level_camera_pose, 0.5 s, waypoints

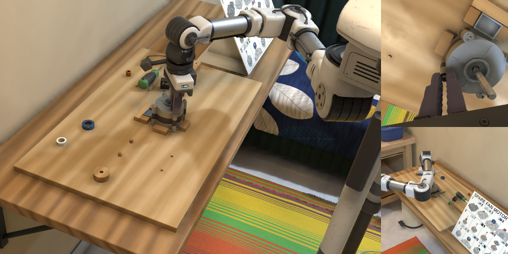R 34 800 1134, 0 100 0, -30 0 95, 8. Base. Camera 898, 6 60 80, 100 -9 0
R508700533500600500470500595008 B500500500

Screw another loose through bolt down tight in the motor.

R509700533500600500575500566000 B499500500
